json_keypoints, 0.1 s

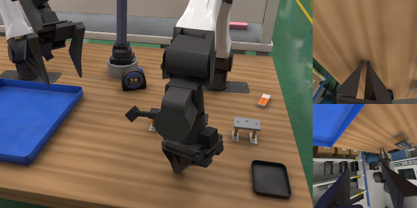R 296 -72 136, 58 54 -61, -70 71 -3, 75. L 431 203 13, 9 15 -98, -83 55 1, 13. Camera 892 211 469, -83 -9 -55, -11 99 0
{"right": {"points": [226.3, -136.7, 208.9, 329.1, -105.7, 137.5, 262.7, -37.8, 134.5]}, "left": {"points": [420.0, 184.8, 131.1, 416.9, 212.2, 13.1, 444.3, 194.0, 12.8]}}

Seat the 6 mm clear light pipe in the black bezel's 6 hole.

{"right": {"points": [226.3, -136.7, 209.0, 329.2, -105.7, 137.6, 262.9, -37.8, 134.7]}, "left": {"points": [418.8, 185.7, 138.0, 415.0, 213.2, 20.1, 441.2, 193.4, 19.3]}}
